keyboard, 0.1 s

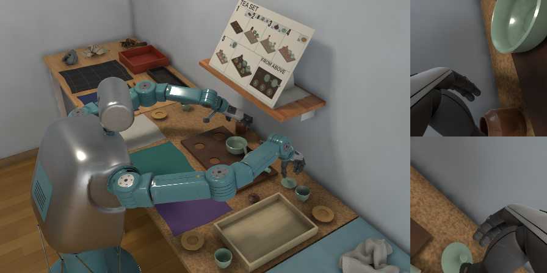R 352 1035 1183, 0 100 0, 85 0 53, 41, tips 15 19 124, 21 75 125, 4 75 125. L 168 1017 1522, 26 78 56, -93 5 37, 82, tips 15 2 125, 21 -95 126, 4 -95 125. Base. Camera 1098, 1 59 81, 100 -1 0

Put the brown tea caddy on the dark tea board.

L> d1 f3 w3 x1 thumb 0 -2 0 index 1 2 1 middle 0 1 0
